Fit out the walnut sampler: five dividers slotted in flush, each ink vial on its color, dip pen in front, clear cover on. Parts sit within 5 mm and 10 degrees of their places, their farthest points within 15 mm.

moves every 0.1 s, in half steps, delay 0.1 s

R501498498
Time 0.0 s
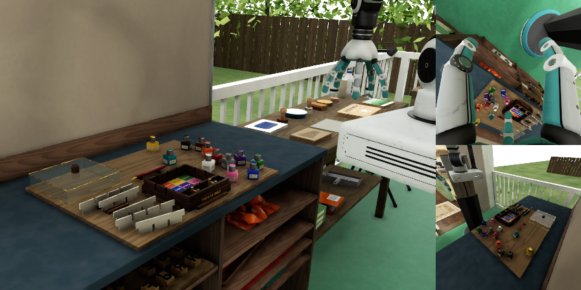C519 R606556568500600500422500438158t500410647i585472647m553573647r447573647l415472647e615437483

Ri502499499l498499499
Ri510497495l490497495
Ri519494489l481494489
Ri518494489l482494489
Ri516495489l484495489
Ri512496491l488496491
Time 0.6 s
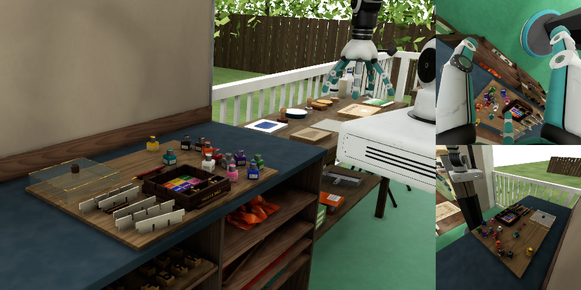C519 R606556568500600500422500438158t500410647i603467637m553573647r447573647l397467637e615437483

Ri507498494l493498494
Ri504499496l496499496
hold
R496500492500504500500t500504500m498497500r502497500
R482502483500510500500t500507500m496494500r504494500
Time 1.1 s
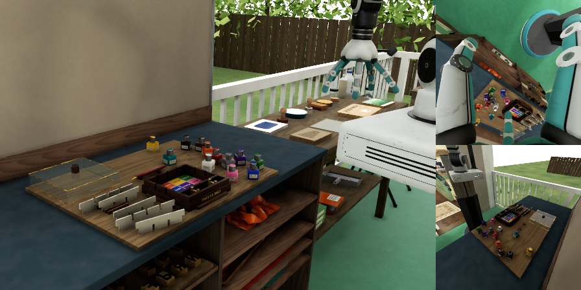C519 R606556568500600500421500438158t500410647i612464629m553573647r447573647l388464629e615437483

R462506467500522500500t500510500m494492500r506492500
R443508449500534500500t500510500m494492500r506492500
R429510437500540500500t500509500m494491500r506491500
R423512433500544500500t500507500m494491500r506491500
R421514431502546501500t500505500m494491500r506491500
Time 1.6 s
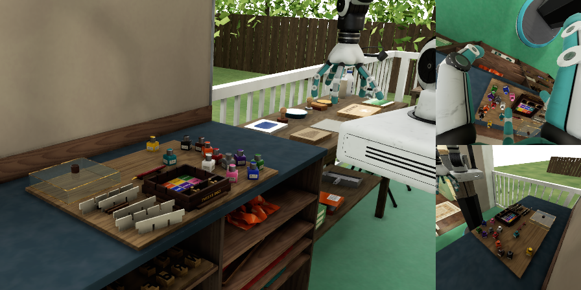C519 R591558555501600500407501463134t500425647i612464629m544560647r456561647l388464629e612436477

R423512433501546503500t500505500m493491500r507491500
R423512433499546502500t500506500m493491500r507491500
R423512433499546502500t500507500m493491500r507491500
R420514433499546502500t500508500m493491500r507491500
R420512433499546502500t500508500m493491500r507491500
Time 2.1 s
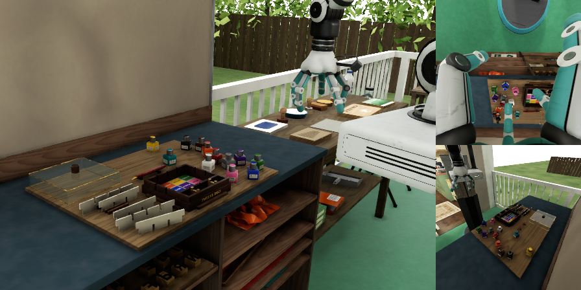C519 R569562537501600501400501507106t500434647i612464629m534547647r466547647l388464629e610435469

R423512433499546502500t500509500m493491500r507491500
R423514433499548502500t500509500m493490500r507490500
R421514434499548502500t500509500m493490500r507490500
R421512434499546502500t500509500m493490500r507490500
R421514434499544502500t500510500m493490500r507490500
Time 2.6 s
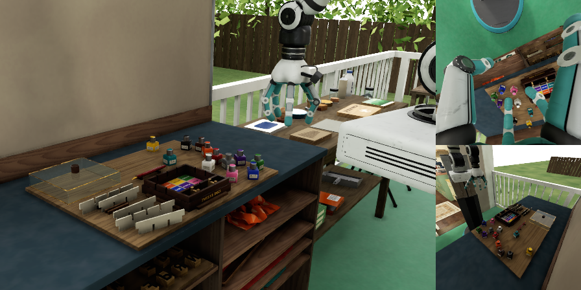C519 R546566518501600501413501550075t500447647i612464629m524534647r476534647l388464629e604435468

R421518434499542502500t500511500m493490500r507490500
R422524437501540503500t500511499m493490499r507490499
R425528436498536503500t500511499m493490499r507490499
R430532440498530503500t500511500m493490500r507490500
R437536447499524502500t500511500m493491500r507491500
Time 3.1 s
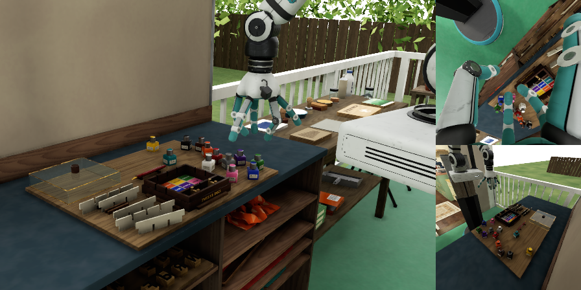C519 R524573499501600500438500578041t500464646i612464629m514520647r486520647l388464629e592438469

R441542452499518502500t500511500m497496500r503496500
R446546456499514502500t500511500m497496499r503496499
R459540465499508502500t500512500
R473528476t500505499
R487516487t500506497i499500501m495493497r505493497l501500501
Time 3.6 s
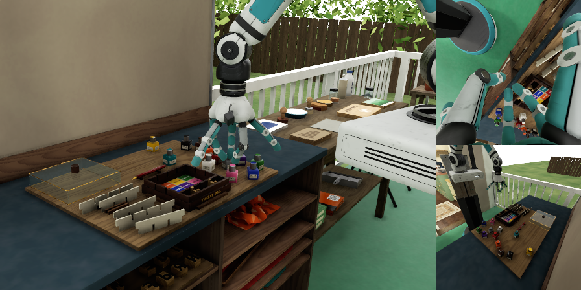C519 R510584487501600500449500586017t500481647i612464629m509512646r491512646l388464629e575445469

Rt500501500i501500500m500499500r500499500l499500500
Rt500503501
hold
Rt500504498i498500502m498498498r502498498l502500502
Rt500510493i496501504m493492494r507492494l504501504
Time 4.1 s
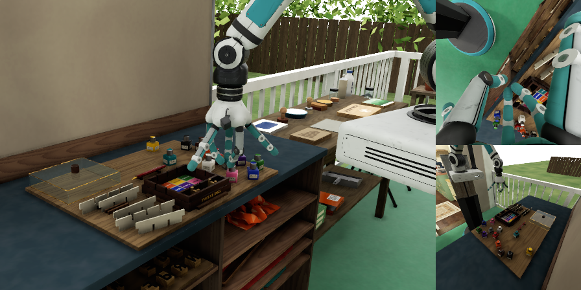C519 R508586486500600500449500586013t500485646i614463629m508511646r492511646l386463629e573446468

Rt500500501i499500500m500501501r500501501l501500500
R504496501i501500499l499500499
Rt500495504
hold
hold
hold
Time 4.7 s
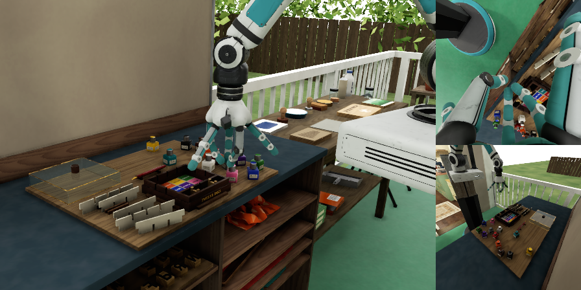C519 R508586486500600500449500586012t500486647i613463629m508511647r492511647l387463629e573446468

B505500503
B514501508
R502500501500502500500 B523502514
B531502518
R498500503500500500500 B537503522
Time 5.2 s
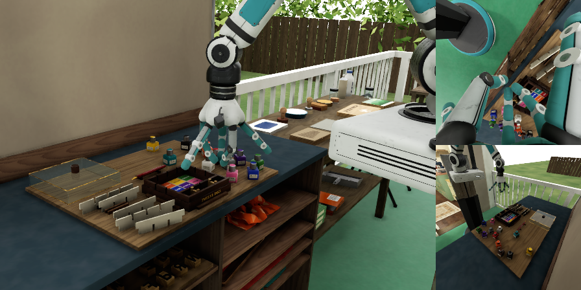C519 R503585487500600500447500585012t500486647i613463629m508511647r492511647l387463629e569446471

B542503526
B545504528
B547504529
B547504529
B546504528
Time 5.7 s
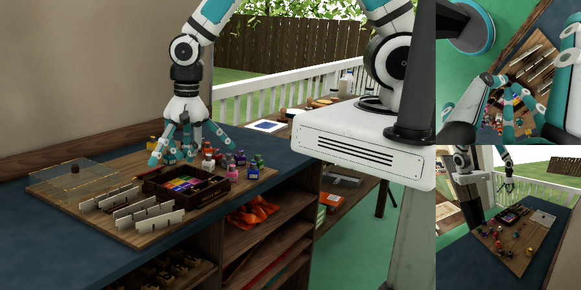C519 R481586492500600500438500579012t500486647i613463629m508511647r492511647l387463629e550446482

R504498501 B543503526
B538503523
B531502519
B524502515
B516501510
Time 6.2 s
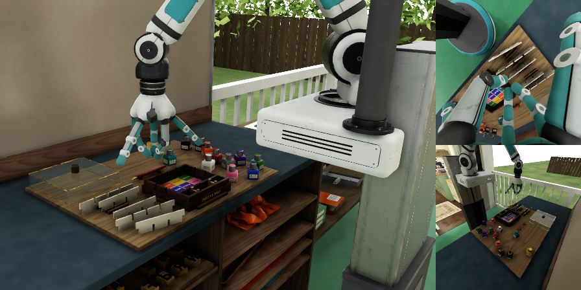C519 R462586494500600500432500573012t500486647i613463629m508511647r492511647l387463629e531446491

B507500504
hold
hold
hold
hold
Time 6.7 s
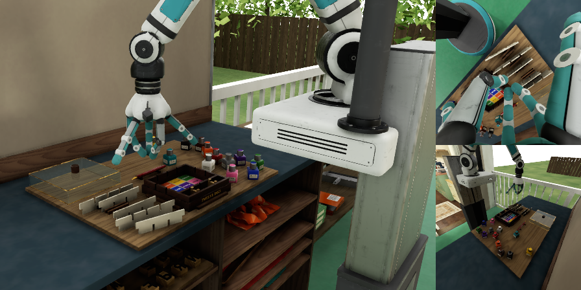C519 R461585494500600500431500572012t500486647i613463629m508511647r492511647l387463629e528446492

hold
R503504500e500506500
R504516499e500518500
R504530499e500532500
R503542500e497542500
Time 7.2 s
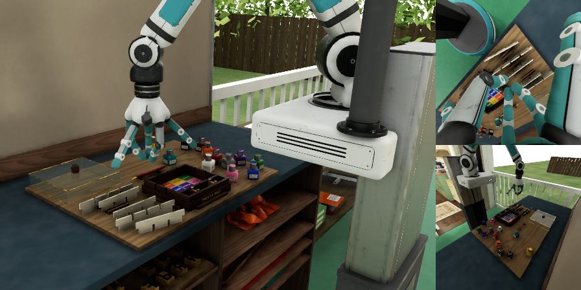C519 R460589494500600500431500572012t500486647i613463629m508511647r492511647l387463629e527448492

R503552500e492548500
R501546501e494544500
R504536502e500540500
R504536502e500538500
R503536500e500540500
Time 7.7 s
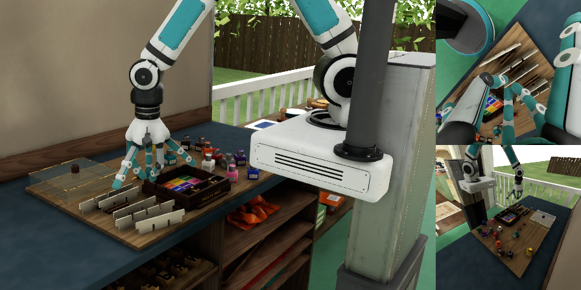C519 R460602495500600500431500572012t500486647i613463629m508511647r492511647l387463629e526460492

R503536500e500540500
R503536500e500540500
R503534500e501540499
R503526500e507536499
R503512500e507522499
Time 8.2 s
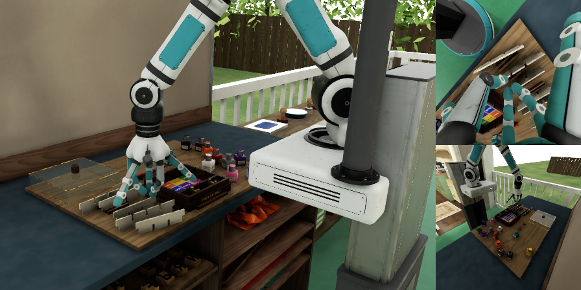C519 R460612495500600500431500572012t500486647i613463629m508511647r492511647l387463629e526471492

hold
hold
hold
hold
R500514503
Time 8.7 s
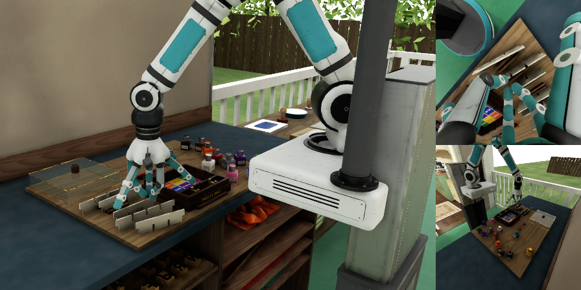C519 R460613495500600500431500572012t500486647i613463629m508511647r492511647l387463629e528473492

R497528503
R496538504
R496542504
R498538504
R501528501
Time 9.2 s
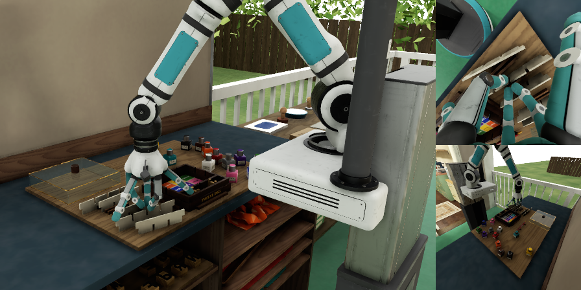C519 R459622495500600500431500572012t500486647i613463629m508511647r492511647l387463629e521478493

R503514500
hold
hold
Rt500502500m499498500r501498500
Rt500505500m497496500r503496500
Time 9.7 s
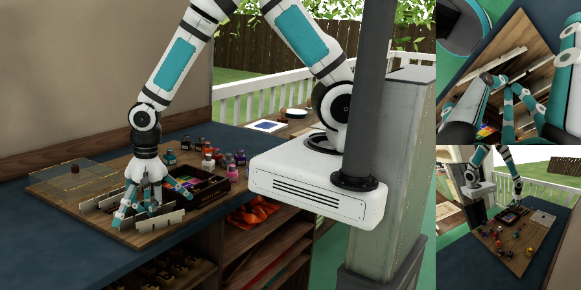C519 R459625495500600500431500572012t500486647i613463629m508511647r492511647l387463629e518480493

hold
Rt500505500m496495500r504495500
Rt500505500m495494502r505494502
Rt500501499
Rt500504497i497501503m496496495r504496495l503501503
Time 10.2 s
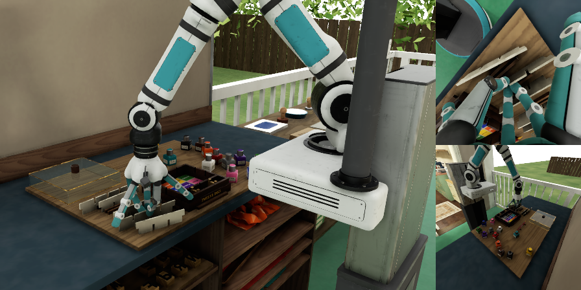C519 R459625495500600500431500572004t500491648i613463629m507508651r493508651l387463629e519480493

Rt500506496i494502505m495495492r505494492l506502505
R503498500t500508496m494495492r506495492
R501484501i494502505m494494494r506494494l506502505
R503470503t500506498i494502505r505493496l506502505
R507450507500498500500t500505498i494502505m495493496l506502505
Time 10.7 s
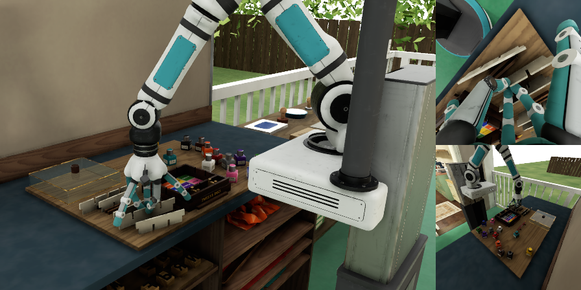C519 R459623496500600500431500572003t500492646i607466634m506508648r494508648l393466635e519479493

R512436516i494502504l506502504
R522448539500496500500i495501504l505502504
R534470564500494500500
R540486580500494500500i496501502m494493495l504501502
R545494586500494500500i501500499l499499499
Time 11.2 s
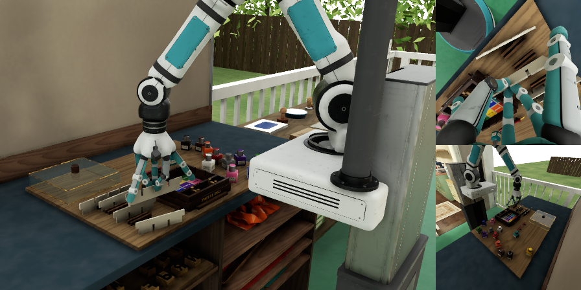C519 R464611506500600500428500569003t500493646i600467640m506508649r494508649l400468640e530472496

R546498590500492500500
R546498590501492499500l501500500
R545498589501492499500
R545500586501492499500
R541500576501494501500r506493495l503501502
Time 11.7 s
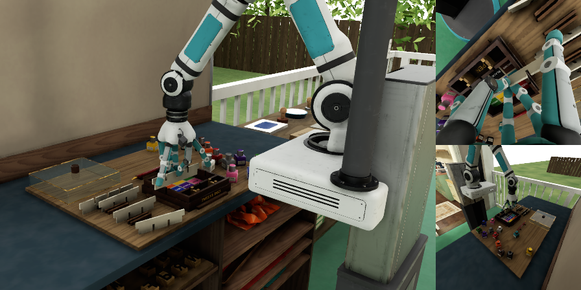C519 R476611531500600499423501564003t500493646i596469642m506508649r494508649l403468641e536470505

R532500560501496501500
R519508536
R509516516501498499500
R504510504
R503502500
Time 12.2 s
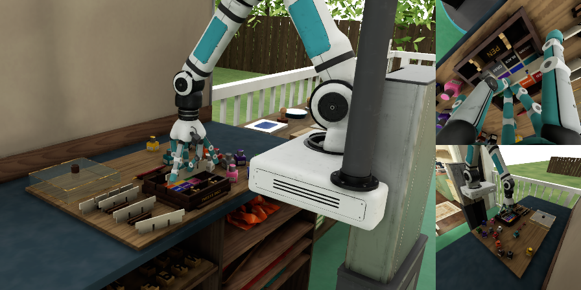C519 R482614543500600500421500561003t500493646i597469642m506508649r494508649l405469643e537471511

hold
hold
hold
R503498500503500503500
R504500499505500506500
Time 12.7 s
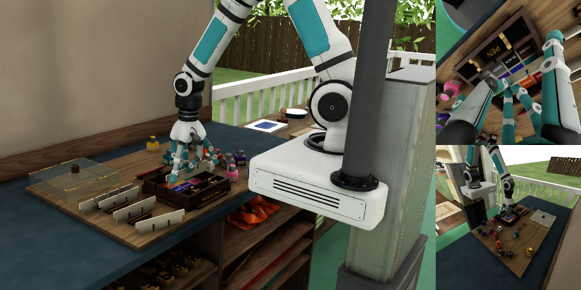C519 R482614543500600500421500561003t500493646i597469642m506508649r494508649l405469643e537471511

R506500497505500506500
R504500499505498506500
R503504500
R503510500
R503512500
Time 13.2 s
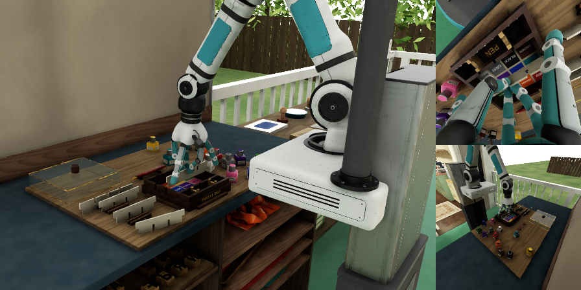C519 R482615542495600504421494560003t500493646i597469642m506508649r494508649l405469643e538470510

R503510500
hold
hold
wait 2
R504500502
R504502502
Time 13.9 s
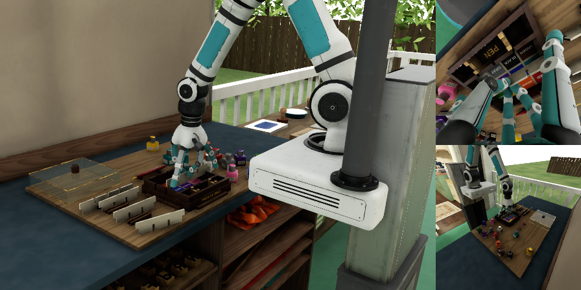C519 R482617542495600504421494560003t500493646i597469642m506508649r494508649l405469643e536471511

R503506500
R503510500
R503514500
R503512500
R503506500
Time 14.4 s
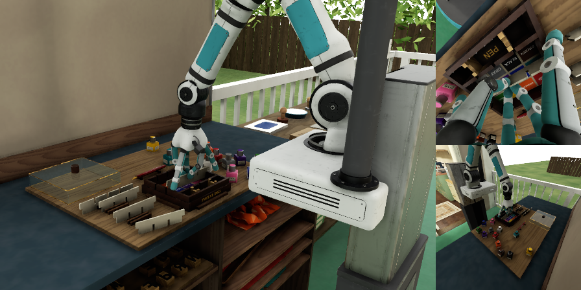C519 R482619543495600504421494560002t500493647i597469642m506508648r494508649l405469643e535473512

Ri505498496m493494495
hold
hold
R506500500499502501500m494493495
R504500499497502503500
R506498497
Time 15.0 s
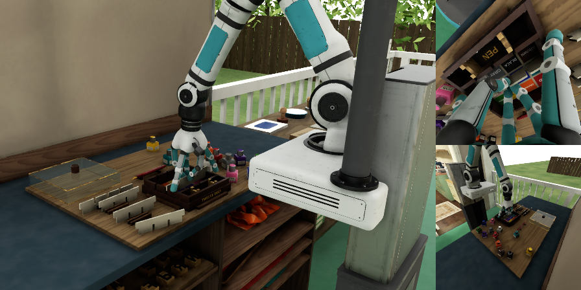C519 R482620542495600504421494561002t500493646i597468642m506508648r494508649l405469643e534473513

hold
R504500499
hold
R500498503
R495498507
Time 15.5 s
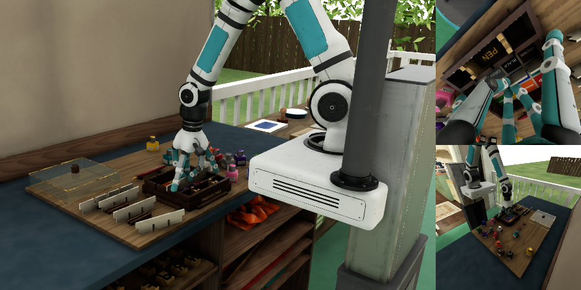C519 R482621542494600503421494561003t500493646i597468642m506508648r494508649l405469643e535473513

hold
Rt500506496
R503500500
R506500497
R506500497t500506497
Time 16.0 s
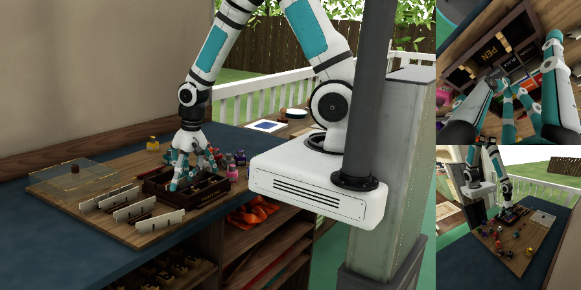C519 R482621543495600503421494561002t500492646i597468642m506508648r494508648l405469643e534473513

hold
hold
hold
R504502502496500498500
R503504503493500498500i506498496m495494496l500500499
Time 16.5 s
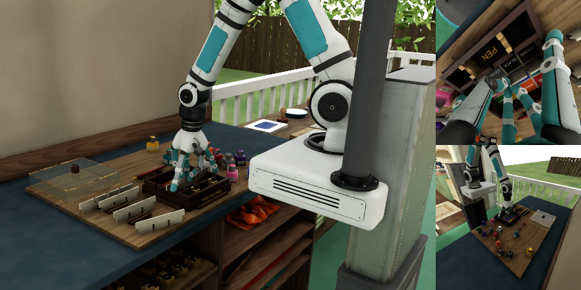C519 R482621543495600503421494561002t500492646i597468642m506508648r494508648l405469643e534473513

R503510503t500505498r505494496l499500499
R503514503i506498495
R504516502i504499497l499500500
R504516502i503499497
R503510500t500504498l500499500
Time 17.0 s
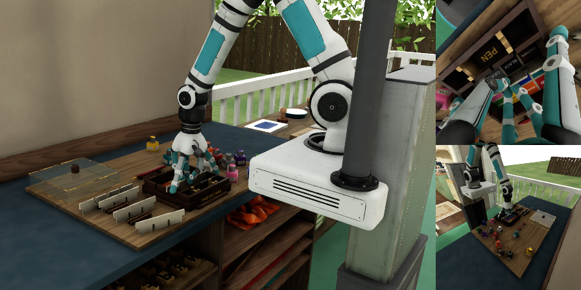C519 R482623543496600501421496561002t500492647i601467639m506508648r494508648l401469640e532475515

Ri504499497
hold
Rl501500500
hold
hold
R503498500
